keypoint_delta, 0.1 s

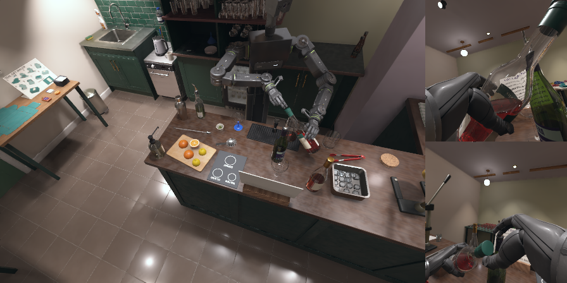R 329 801 857, 57 60 -56, -26 -52 -81, 50, tips 13 8 104, 20 70 105, 5 71 105, -8 34 56, -18 33 50. L 430 933 730, -63 56 -53, 0 69 72, 71, tips 12 5 104, 16 -83 106, 3 -74 106, -11 -74 103, -23 -79 90. Base. Camera 1141, -8 79 61, 99 10 0

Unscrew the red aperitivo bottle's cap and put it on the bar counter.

R500500501500502503498497496t500499500m500500499r500500500l500500500 L500498501501490489500509511t502441490i500532501m500517497r500507500l500500500 B500500500
